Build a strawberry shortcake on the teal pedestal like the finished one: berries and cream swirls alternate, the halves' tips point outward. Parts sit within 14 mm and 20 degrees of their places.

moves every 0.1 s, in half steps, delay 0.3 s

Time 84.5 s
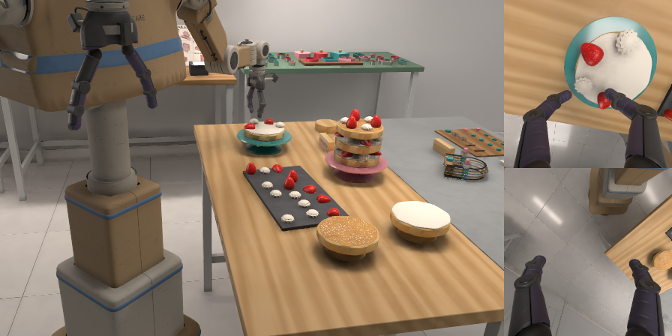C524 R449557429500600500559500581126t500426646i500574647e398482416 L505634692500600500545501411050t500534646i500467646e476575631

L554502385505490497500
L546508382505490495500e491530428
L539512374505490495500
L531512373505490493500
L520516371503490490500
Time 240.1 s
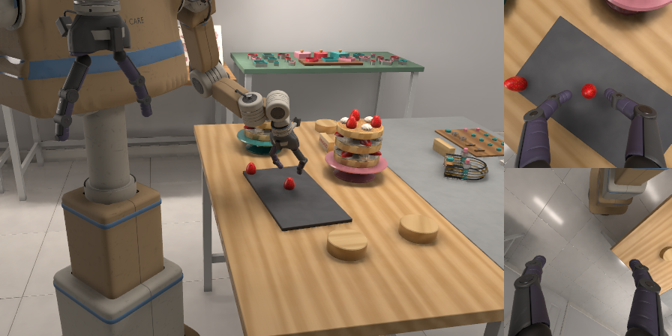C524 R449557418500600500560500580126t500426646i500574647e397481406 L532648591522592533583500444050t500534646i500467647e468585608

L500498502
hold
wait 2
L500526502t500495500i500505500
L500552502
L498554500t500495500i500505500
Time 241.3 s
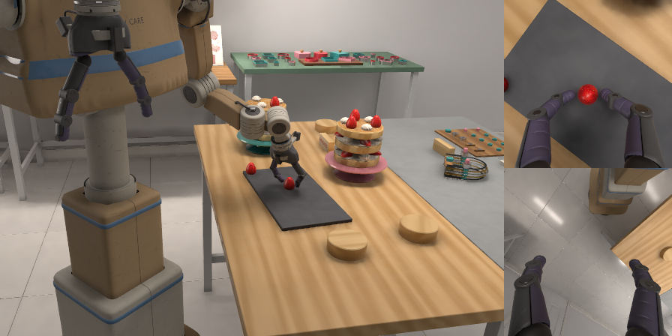C524 R449557418500600500560500580126t500426646i500574647e398481406 L532660591521592533583501445037t500527646i500473647e462590597

Lt500497499i500504499
Li500504498
hold
hold
L498482500
L500462500
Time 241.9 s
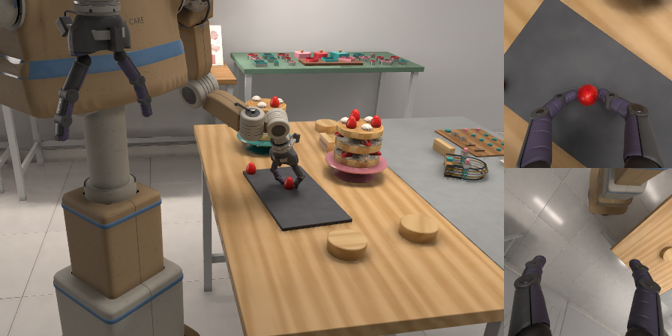C524 R449557418500600500560500580126t500426646i500574647e398481406 L532661591522592533583500444029t500522646i500477646e461590596

L503444507501500496500
L508432515502498490500
L519420535504498484500
L534412558508496477500
L549418576510494471500
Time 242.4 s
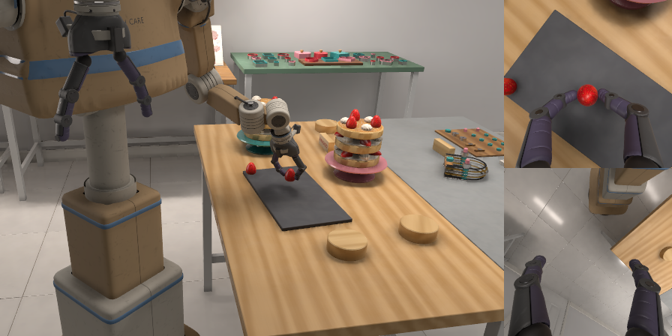C524 R449557418500600500560500580126t500426646i500574647e398481406 L533650592525591533583497445029t500522646i500477646e465587606

L556426585513494468500
L555434591516492464500e502464543
L556434598520492465500e501474531
L551436601521490467500
L545438602523488471500
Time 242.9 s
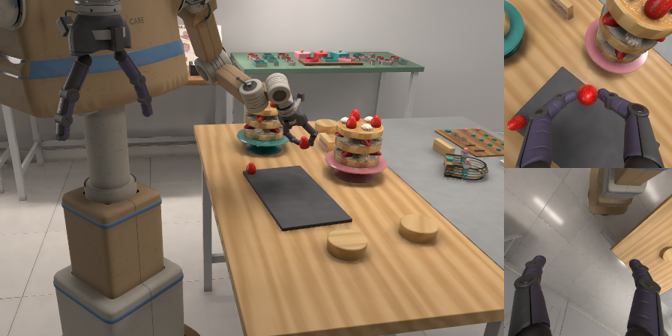C524 R449557418500600500560500580126t500426646i500574647e398481406 L546630613546577544583480448029t500522646i500477646e470575623

L539438605521486479500e502496502
L532436612518484487500e498500500
L515438614513482494500e495498503
L501440613508480503500e494500501
L477442614500480510500
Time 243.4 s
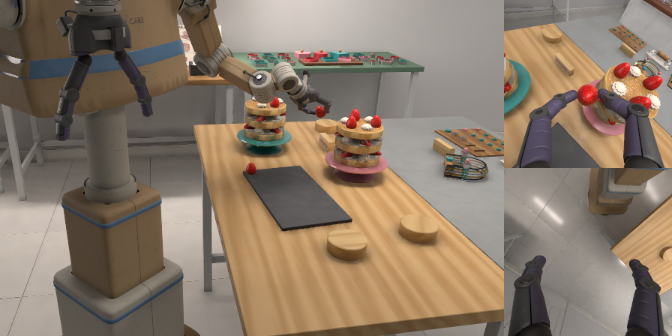C524 R449557418500600500560500580126t500426646i500574647e398481406 L559612641555556562583471453029t500522646i500477646e468573625

L452450606494480515500
L421462591485480520500
L400476574478480523500
L384490557474482524500
L376500542472482524500
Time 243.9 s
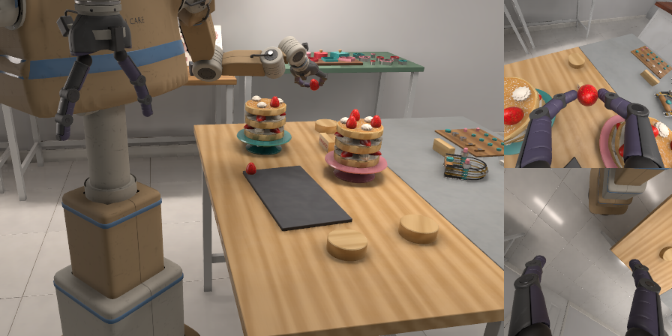C524 R449557418500600500560500580126t500426646i500574647e398481406 L550599670536564568593480469029t500522646i500477646e465578621

L372512529468484523500
L374524517468486522500
L385538509471486516500
L402552507476488513500
L435558504484494510500
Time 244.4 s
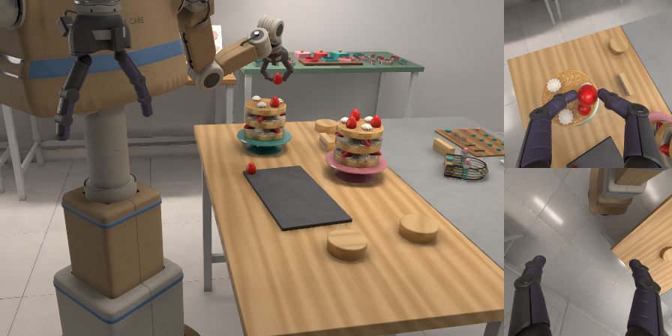C524 R449557418500600500560500580126t500426646i500574647e398481406 L520600680514584553599493486029t500522646i500477646e464582615

L465558501491496507500
L486550500495498503500
L496536499
L496518499
hold
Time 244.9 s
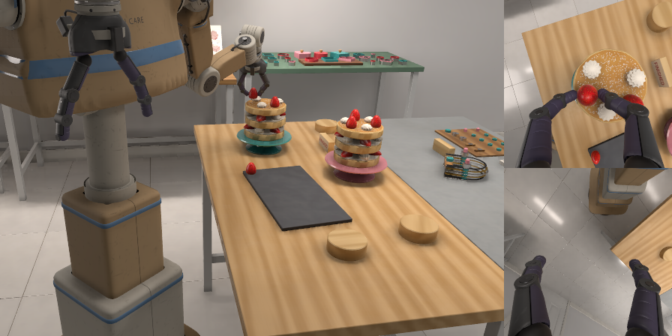C524 R449557418500600500560500580126t500426646i500574647e398481406 L502615681503592539600499493029t500522646i500477646e461585610

hold
hold
Li500502500
Lt500499500i500501500
Lt500501500i500499500
Lt500504500i500497500
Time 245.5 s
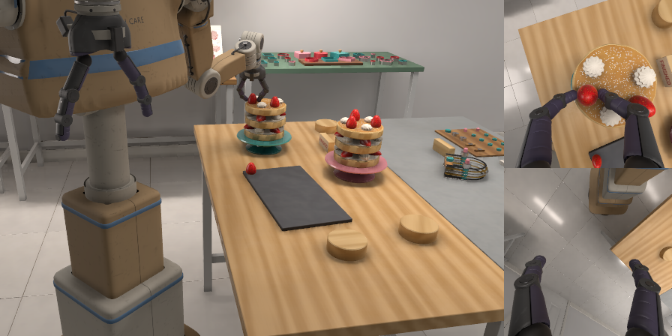C524 R449557418500600500560500580126t500426646i500574647e398481406 L501619681503592539600500493029t500522646i500477646e462586608

Lt500506500i500495500
Lt500510500i500491500
Li500493500
hold
hold
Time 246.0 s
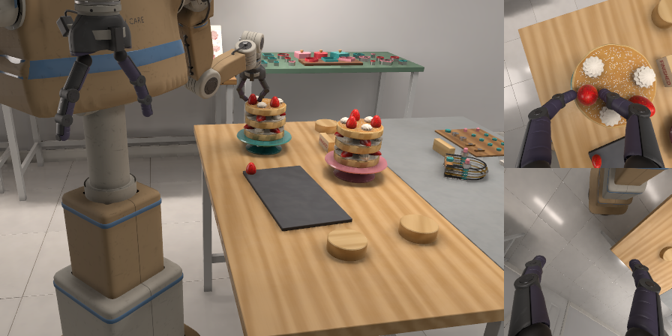C524 R449557418500600500560500580126t500426646i500574647e398481406 L502619681503592539600500493038t500527646i500473646e462586608

hold
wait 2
L498494500
L498482500
L496468497
L498456490498506502500
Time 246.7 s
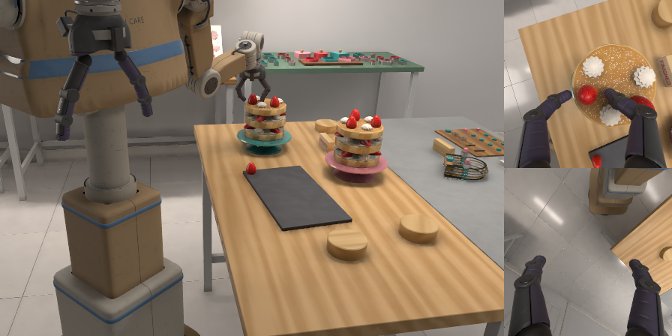C524 R449557418500600500560500580126t500426646i500574647e398481406 L502619681503592539600500493050t500534646i500467646e462586608

L503448478498516502500e503496507
L512460449495530503500e507508483
L518476420491544505500e508518463
L521494412491556505500
L521508416491560503500
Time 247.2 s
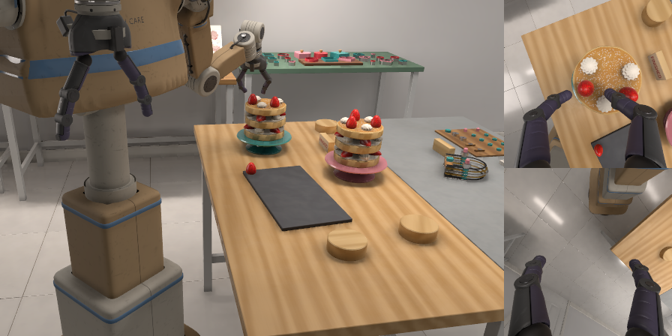C524 R449557418500600500560500580126t500426646i500574647e398481406 L503609675506593537598501481050t500534646i500467646e461586608

L514518423493562503500
L504526432494560501500
L497532437494562501500
L495536439496562499500
L493538442498562500500
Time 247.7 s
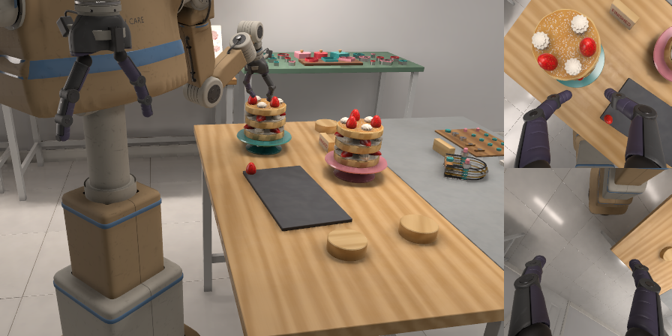C524 R449557418500600500560500580126t500426646i500574647e398481406 L509612653520595524574501433050t500534646i500467646e466591591

L490540444498560498500
L486544445499560496500
L482548445501562496500
L480554442501562494500
L478560442501558494500
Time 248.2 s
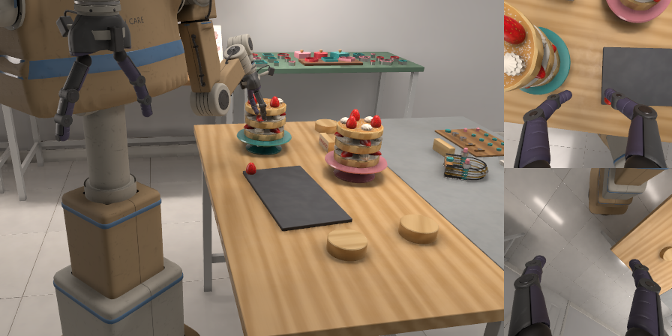C524 R449557418500600500560500580126t500426646i500574647e398481406 L508622638530595509531499405050t500534646i500467646e472592576

L476566444501554492500
L478570446501546492500
L487562466501530496500
L493554483500516500500
L494530497
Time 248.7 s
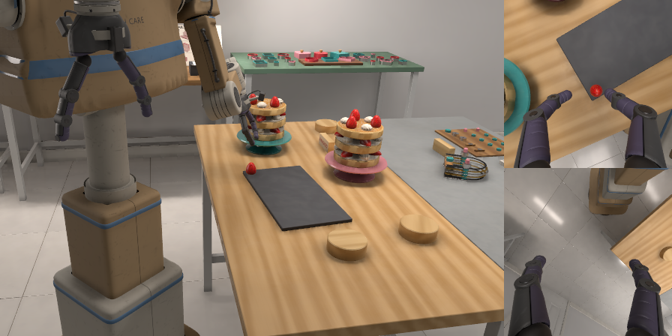C524 R449557418500600500560500580126t500426646i500574647e398481406 L502641621538592490475500403050t500534646i500467646e482588560

L496508501
hold
L498498500
L498502500t500495500i500505500
L500526500
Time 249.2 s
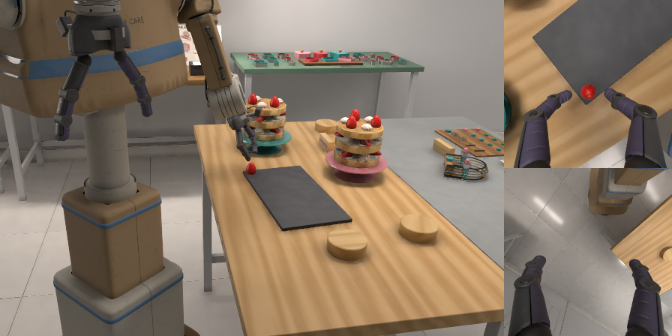C524 R449557418500600500560500580126t500426646i500574647e398481406 L502648618537592487468500405050t500534646i500467646e484587559

L500550502t500494500
L500554502t500494500i500505500
L498544502t500494500i500505500
L498526502t500494500i500505500
L496510499t500494500i500505500
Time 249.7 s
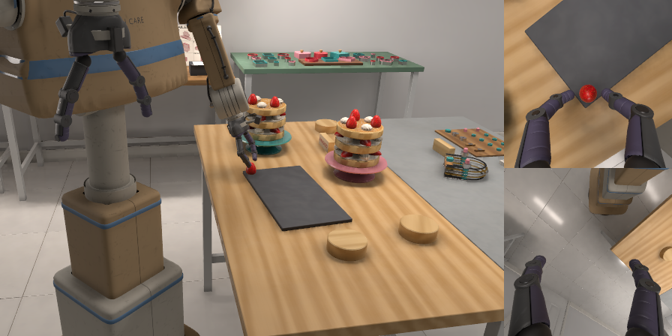C524 R449557418500600500560500580126t500426646i500574647e398481406 L502657618537592487468500405039t500527646i500472646e486587561

Lt500494500i500505500
L498498500t500498499i500503499
Lt500498499i500505499
hold
Li500504499
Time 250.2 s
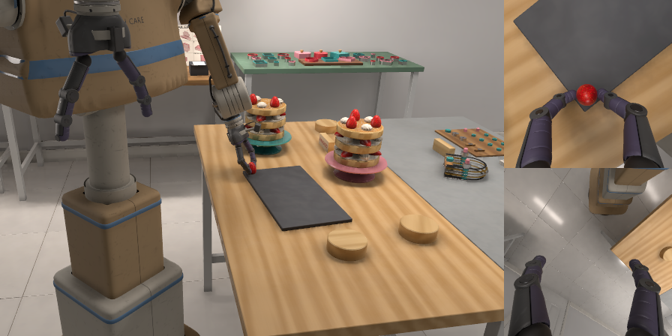C524 R449557418500600500560500580126t500426646i500574647e398481406 L502661618537592487468500405029t500521646i500476647e487586562

hold
L498496502
L498482502
L498464502
L499448504502494498500
L500430512504486499500
L503412531507474497500
L508402552507460493500
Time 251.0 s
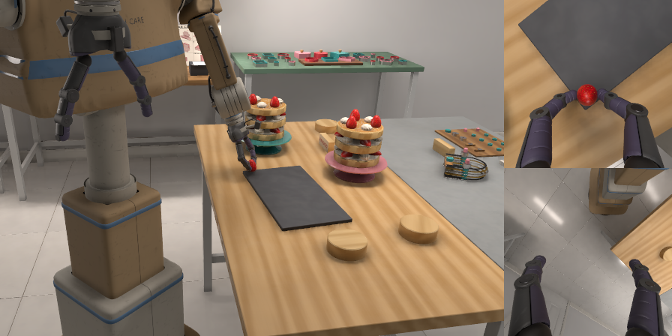C524 R449557418500600500560500580126t500426646i500574647e398481406 L502656619537592488468500405028t500522646i500477647e486587560

L512400569507450491500
L514406579510442489500
L517416586508438489500e494508529
L519424590505438491500e481514544
L518432592502438490500e460520563
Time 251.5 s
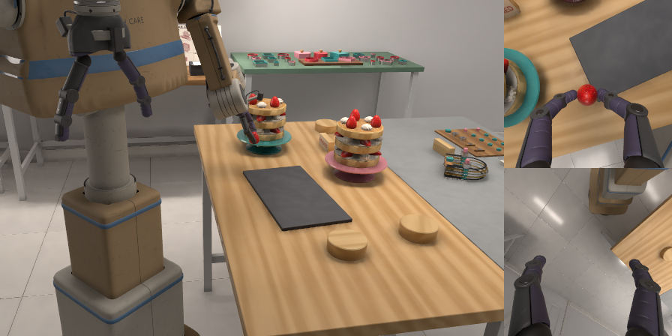C524 R449557418500600500560500580126t500426646i500574647e398481406 L504635629541591505496507400028t500522646i500477647e484587560

L518438594499438492500e446520587
L521442598495438493500e446508613
L524446607491436495500
L523460615488440496500
L526474621488442498500
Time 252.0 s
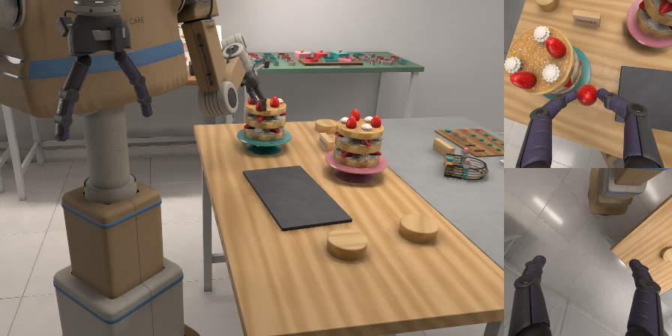C524 R449557418500600500560500580126t500426646i500574647e398481406 L509614656535588533557508419028t500522646i500477647e472592583

L526494619490450500500
L522512609492458501500
L513532573494472499500
L503546535498484500500
L498546514
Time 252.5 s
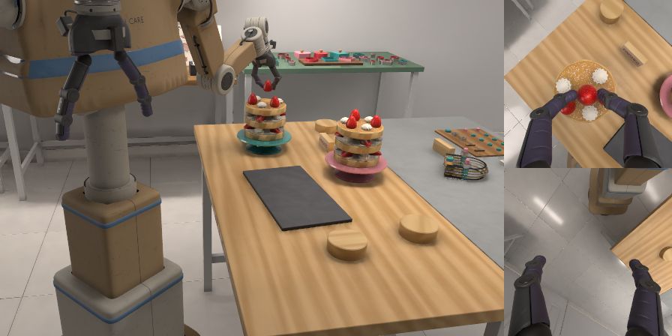C524 R449557418500600500560500580126t500426646i500574647e398481406 L516608688517591537590501457028t500522646i500477647e477579615

L495536503
L496520499
L498506498
hold
hold
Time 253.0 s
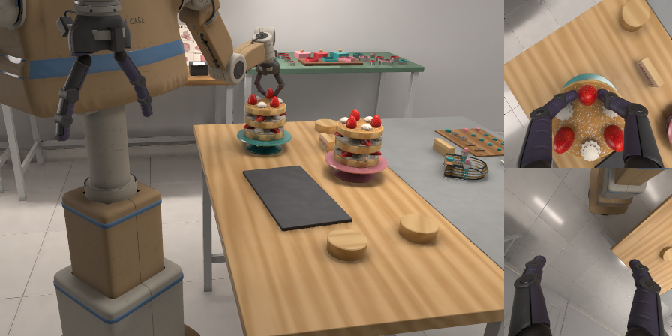C524 R449557418500600500560500580126t500426646i500574647e398482406 L517619695513592537595500467028t500522646i500477647e481578615

hold
hold
L496496499
L494496499
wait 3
Lt500499499i500502499
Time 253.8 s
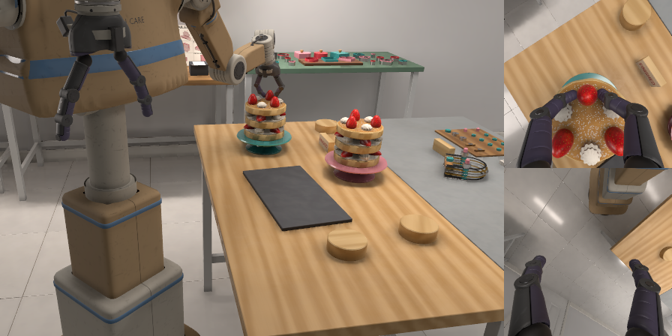C524 R449557418500600500560500580126t500426646i500574647e398481406 L517619695513592537594500467028t500522646i500477647e481578615

Lt500499500i500501500
Lt500502500i500498500
Lt500504500i500495500
Lt500513500i500489500
Lt500511500i500492500
Lt500507500
hold
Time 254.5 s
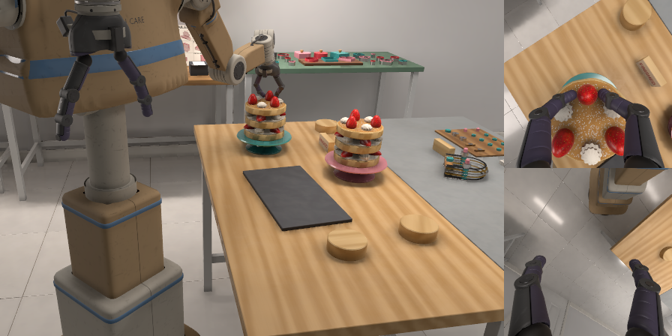C524 R449557418500600500560500580126t500426646i500574647e398481406 L517619695513592537594500467038t500527646i500472647e481578615

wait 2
L498488500
L498476500
L494460497500498500500
L488446496500496500500
L468440487500492498500
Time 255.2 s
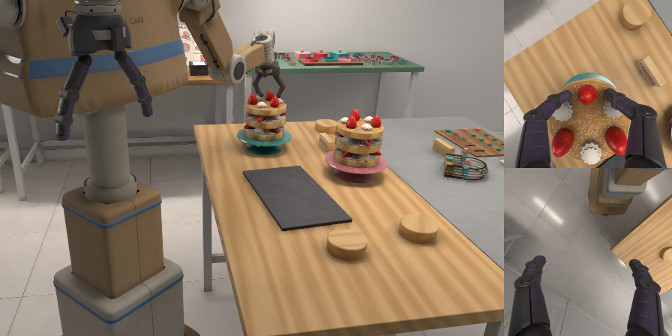C524 R449557418500600500560500580126t500426646i500574647e398481406 L518618695513592537594500467050t500534646i500467647e481578616

L440440471503488496500
L414454457503482496500
L396472450503476496500
L393486447503474496500e406524467
L389494445503472496500
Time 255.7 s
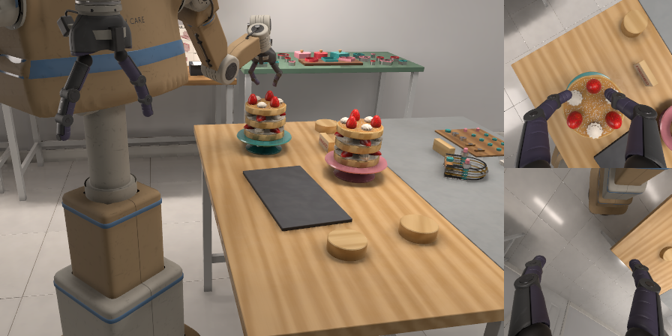C524 R449557418500600500560500580126t500426646i500574647e398481406 L509604691512591540597499474050t500534646i500467647e468580617

L389500447503472496500
L389502447505472497500
L391500447504474499500
L398500450502478500500
L413500460502484500500
